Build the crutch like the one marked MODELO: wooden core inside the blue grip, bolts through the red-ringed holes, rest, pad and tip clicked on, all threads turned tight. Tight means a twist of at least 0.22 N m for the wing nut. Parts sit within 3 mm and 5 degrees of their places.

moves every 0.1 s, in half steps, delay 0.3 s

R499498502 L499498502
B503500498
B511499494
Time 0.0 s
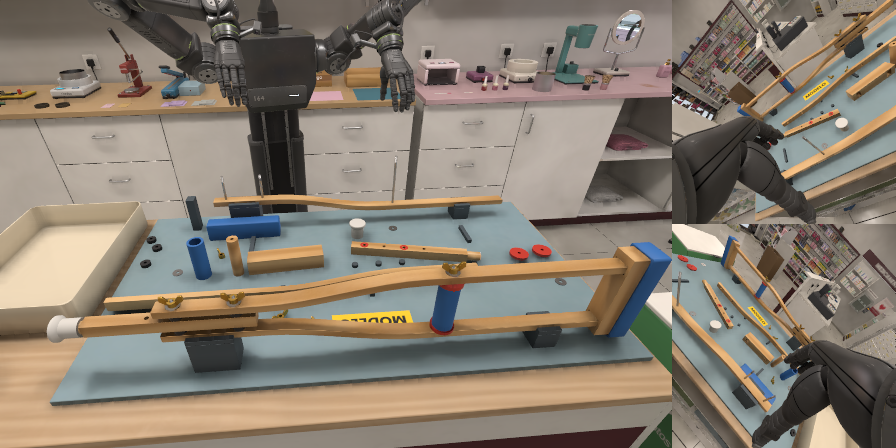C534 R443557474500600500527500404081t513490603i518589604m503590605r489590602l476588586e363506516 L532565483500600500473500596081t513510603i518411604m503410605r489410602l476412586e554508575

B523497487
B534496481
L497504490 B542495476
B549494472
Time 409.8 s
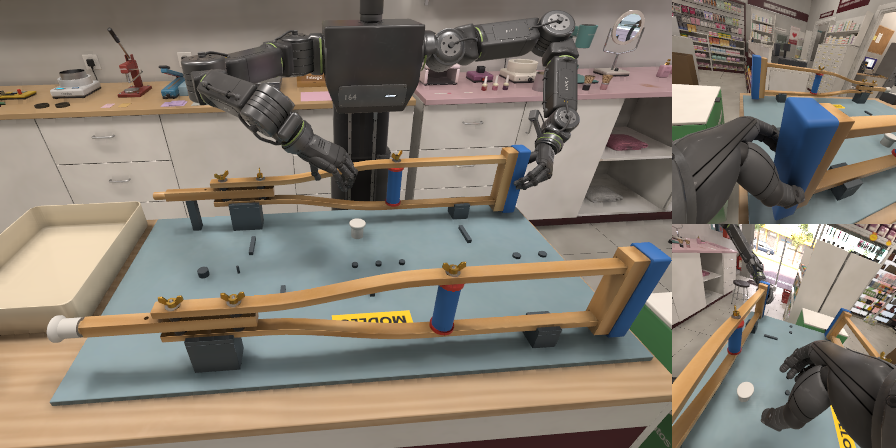C534 R497587424507593537598500482050t513508604i518571605m503571605r490571602l478569593e426546469 L613609463424565494491498600045t509493604i521436606m506435606r491463547l482465543e652536547

Lt502503500m499493499r500504504l501503504
Lt502500500r500502504l501502504
Li499499500r500501503l500501503
L499498502
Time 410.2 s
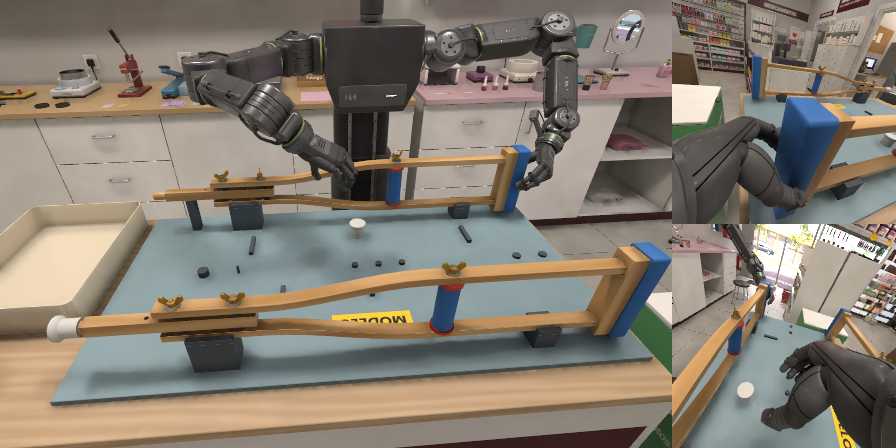C534 R497587424507593537598500482050t513508604i518571605m503571605r490571602l478569593e426546469 L613609464424565494491498600058t511497604i521427606m506427606r491464550l482465545e652536547

L503494503r500500502
L508490503
L518480504
L528472504
L536468507
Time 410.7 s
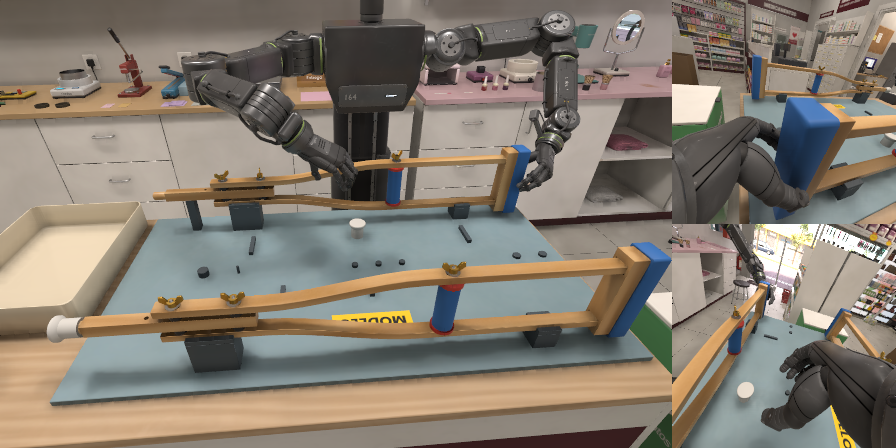C534 R497587424507593537598500482050t513508604i518571605m503571605r490571602l478569593e426546469 L613609463424565494491498600061t512498604i520424606m505424605r491466555l482468549e652536547

L536468507
L526476505
hold
L504494501
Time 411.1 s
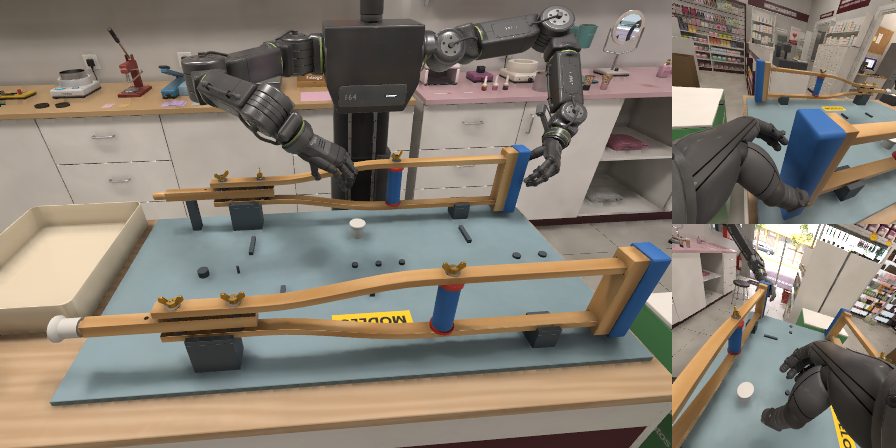C534 R497587424507593537598500482050t513508604i518571605m503571605r490571602l478569593e426546469 L617605464424565494491498600061t513498604i520424606m505424605r491466555l482468550e652533548

hold
hold
hold
hold
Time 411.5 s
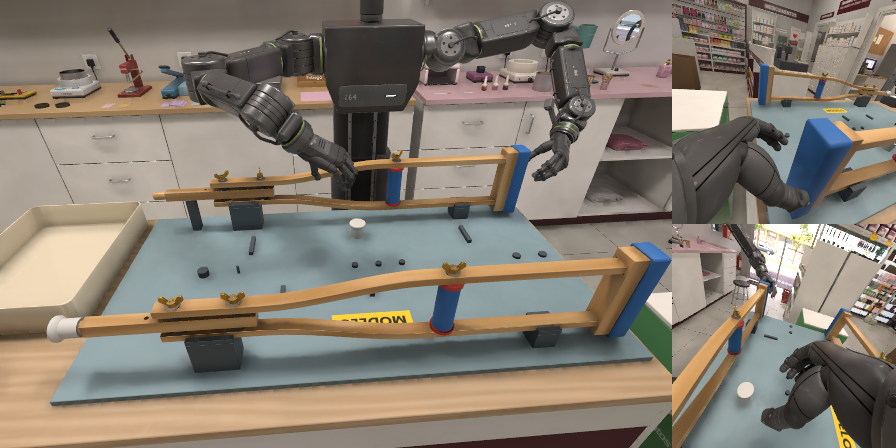C534 R497587424507593537598500482050t513508604i518571605m503571605r490571602l478569593e426546469 L621602464424565494491498600061t513498604i520424606m505424605r491466555l482468550e651531549

Rt500497501i500504501m501502501r500497499
Rt500490501i501511501m501508501r500484493l501491499
Rt500485500i502514500m502514501r501466477l504471489
Rt500486498i502513498m502516499r502467464l505463470
Rt500491498r501482465l502476463
Rr501495479l501493470
Rm500502500l500500487
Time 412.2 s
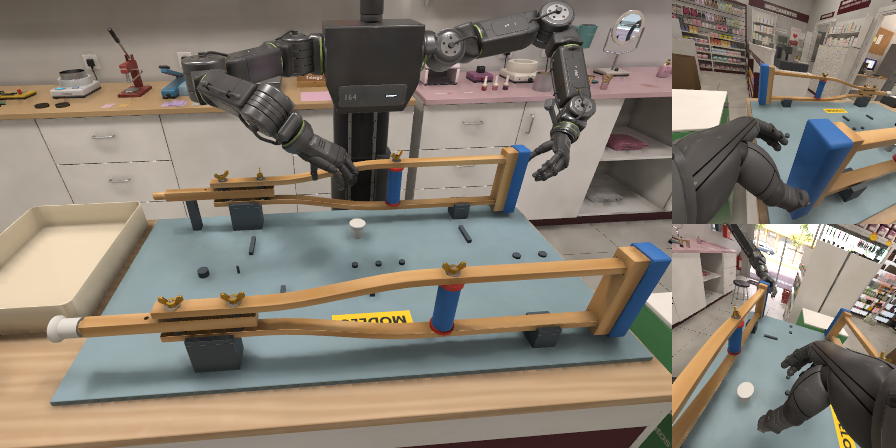C534 R497587424507593537598500482069t512498605i519582606m504578606r490552594l480556592e426546469 L621602464424565494491498600061t513498604i520424606m505424605r491466555l482468550e651530549

Rl500501494
R501504504t500504501i500496501m500495500r500500496l500501497
R509520512t500509501i500490501m500489500
R516540521t500511501i500488500m500488500
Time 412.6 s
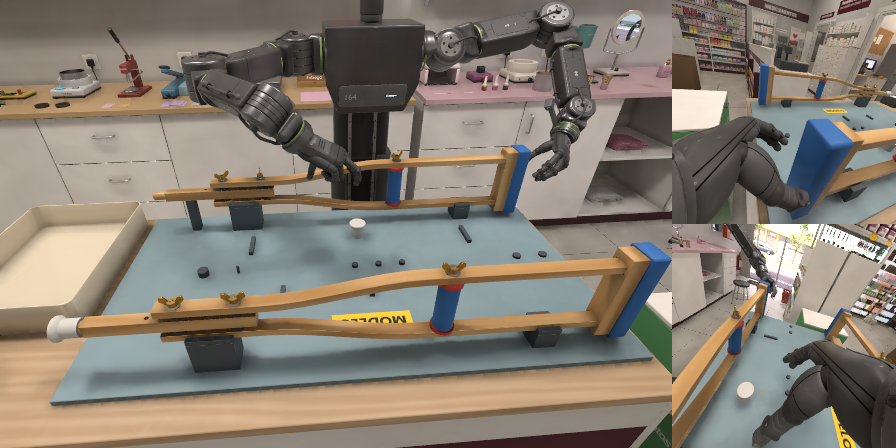C534 R497587424507593537598500482081t512490603i520588605m506589605r491533559l482532553e426546469 L621602464424565494491498600061t513498604i520424606m505424605r491466555l482468550e651530549

R527562531t500513500i500492499m500488500
R533578538t500510500i500493499m500495500
R539592544t500504500m500495500
R540596547t500504500i500498500e510536497
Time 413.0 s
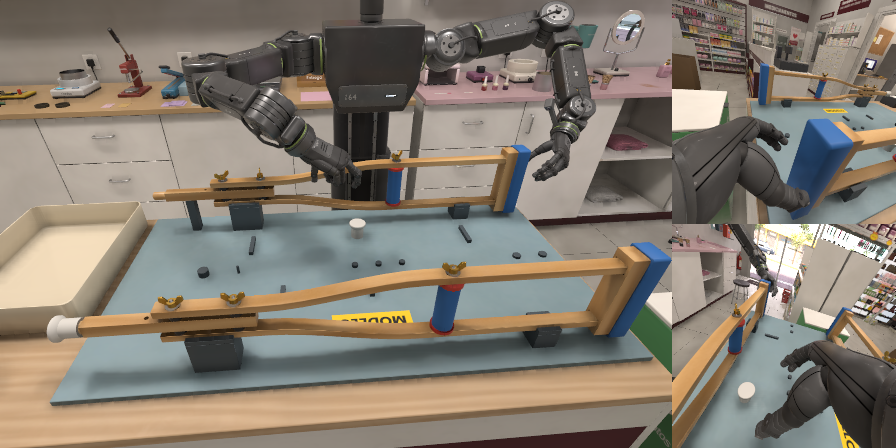C534 R499590426507593537598500482068t513498605i520578606m505580605r492533556l482533550e426548469 L621602464424565494491498600061t513498604i520424606m505424605r491466555l482468550e651530549

R541592545t501518498i500492500m500490499r500501498l500500498
R535580538t500501500i500499500m500499500r500501500l501500500
R527562531t500497500m500501500r500500501
R517544523l500500501
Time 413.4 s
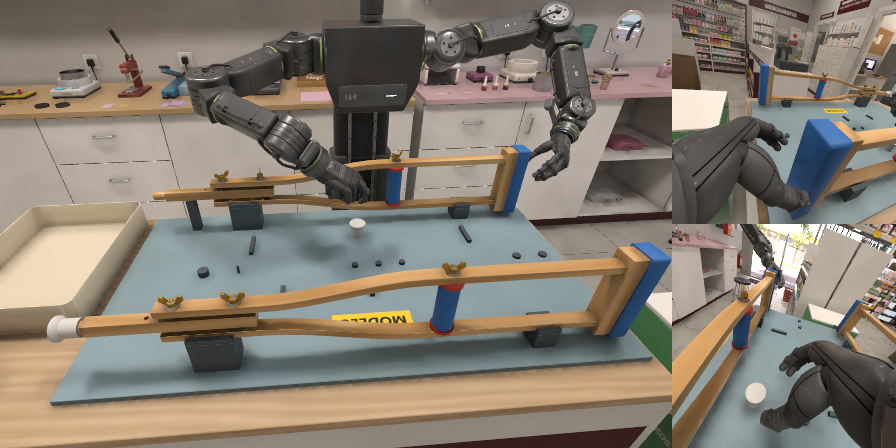C534 R505604432507593537598500482053t513507605i520572605m505572605r492533555l482533550e427554470 L621602464424565494491498600061t513498604i520424606m505424605r491466555l482468550e651531549

R510524514m500501500
hold
hold
hold
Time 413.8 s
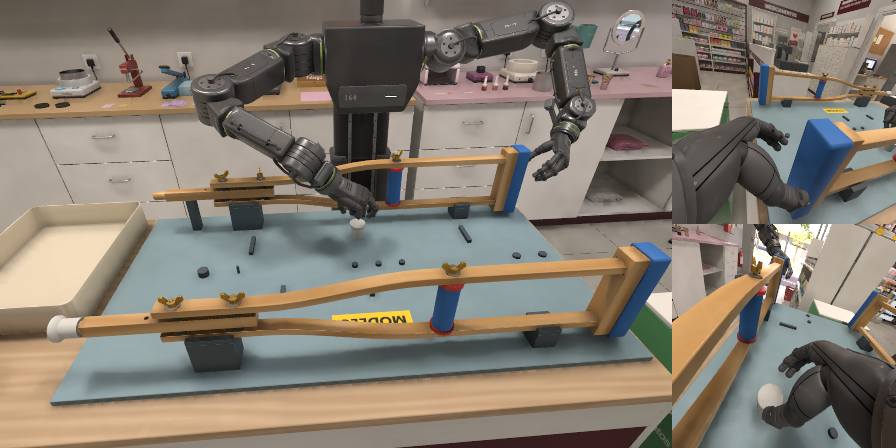C534 R511616438507593537598500482049t513509605i520570605m505571605r492534556l482533550e429559469 L621602464424565494491498600061t513498604i520424606m505424605r491466555l482468550e651531549

R497520501
R496540501
R496552501
R497548501
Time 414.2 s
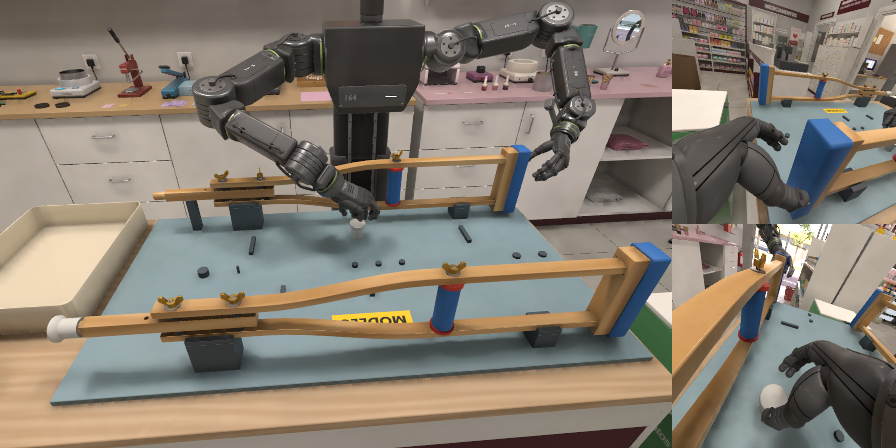C534 R512618438507593537598500482050t513508604i520570605m505571605r492534556l482533550e429560469 L621602464424565494491498600061t513498604i520424606m505424605r491466555l482468550e651531549

R497538501
R499528504
R499516504
R499508504
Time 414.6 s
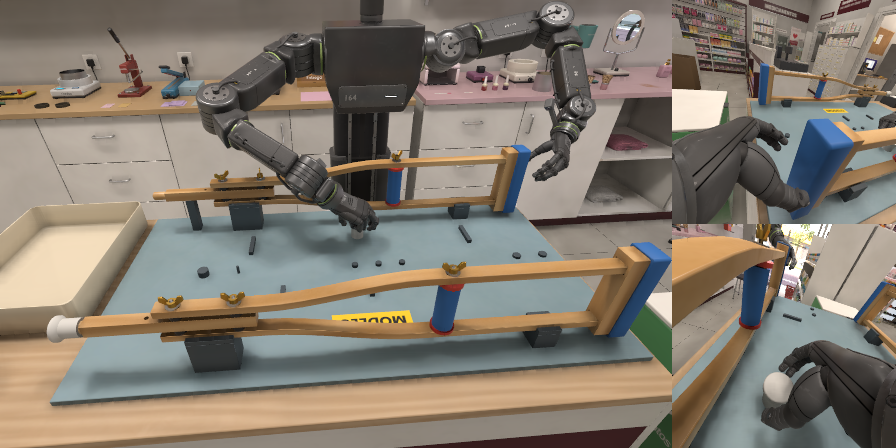C534 R511626438507593537598500482050t513508604i520570605m505571605r492534556l482533550e430564469 L621602464424565494491498600061t513498604i520424606m505424605r491466555l482468550e651531549

R497502501
Rt500503500i500497500m500497500
Rt500509500i500491500m500492500
Rt500512500i500488500m500488500
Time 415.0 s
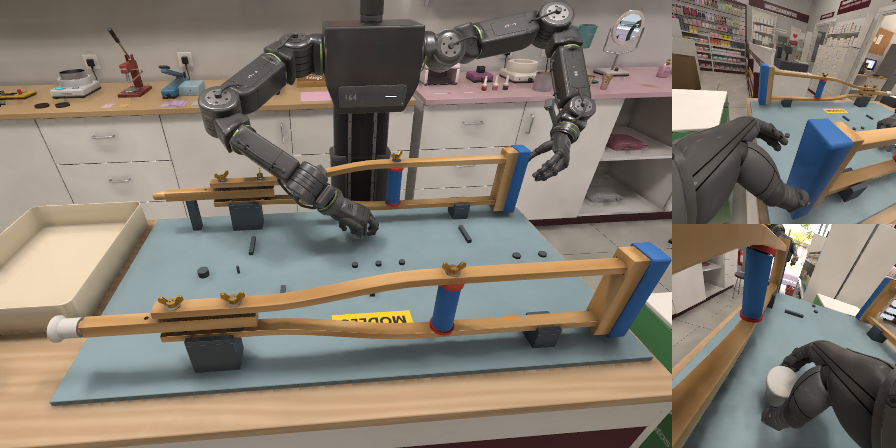C534 R511629438507593537598500482050t513508604i520570605m505571605r492534556l482533550e431566469 L621602464424565494491498600061t513498604i520424606m505424605r491466555l482468550e651531549

Rt500511500i500488500m500488500
Rt500510500i500490500m500489500
Rt501511497i499494498m500495498r500500499l501500499
Rt503530488i498486495m499488494r500500497l500500498
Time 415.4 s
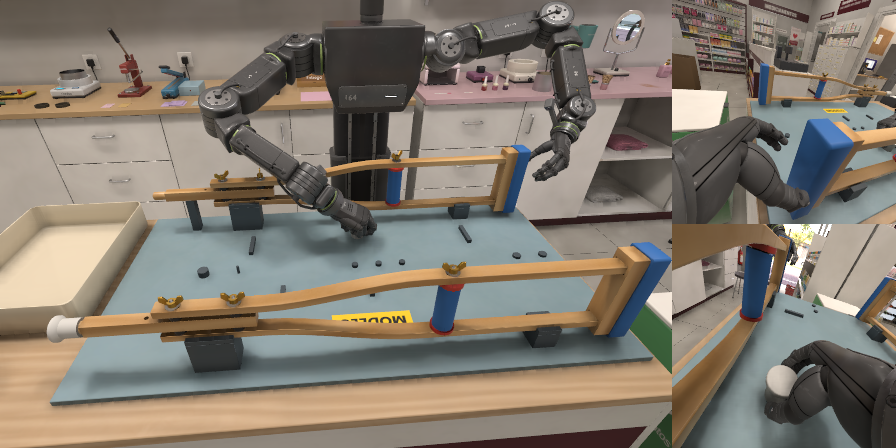C534 R511629438507593537598500482031t513517605i520561605m505561605r492534556l482533550e431566469 L621602464424565494491498600061t513498604i520424606m505424605r491466555l482468550e651531549

Rt507545473i497478490m499480489l501500498
Rt507545471i497475489m499478488l501500498
Rt507546471i496472488m498475487r500500498l501500498
Rm497474486r500500498
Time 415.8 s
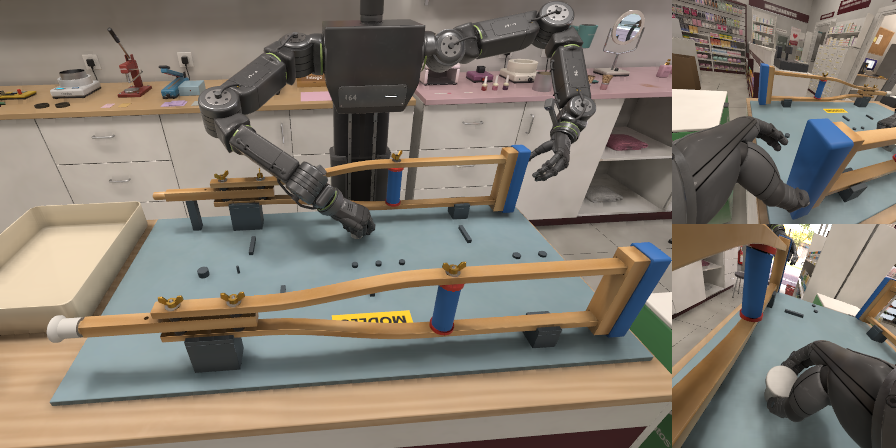C534 R511629438507593537598500482023t512522604i520557605m505557605r492534554l482533549e431566469 L621602464424565494491498600061t513498604i520424606m505424605r491466555l482468550e651531549

Rr500500498l500500498
Rt510544471r500500498l500500498
Rt511543473i494475489m500475487r500500498
Rt511541475i494476490m500476488r500500498l500500498
